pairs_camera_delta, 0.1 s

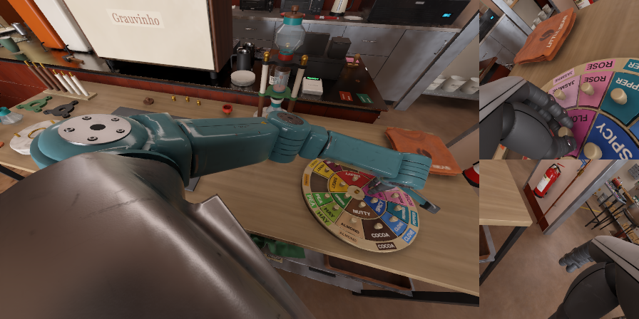R 491 414 82, 0 62 78, 95 -25 20, 96, tips 15 -12 123, 21 106 124, 4 106 125. L 452 99 541, 0 62 79, -74 52 -42, 9, tips 16 -34 124, 25 -58 125, 7 -58 125. Base. Head 52 52. Camera 523, 0 -62 -78

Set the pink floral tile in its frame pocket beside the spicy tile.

R: position x=+0 y=+0 z=+0 thumb thumb_x=+0 thumb_y=+0 thumb_z=+0 | L: position x=+0 y=+0 z=+0 grip=+4 thumb thumb_x=+0 thumb_y=+2 thumb_z=+0 index index_x=+0 index_y=-3 index_z=+0 middle middle_x=+0 middle_y=-3 middle_z=+0 | base forward=+0 left=+0 turn_left=+0.0
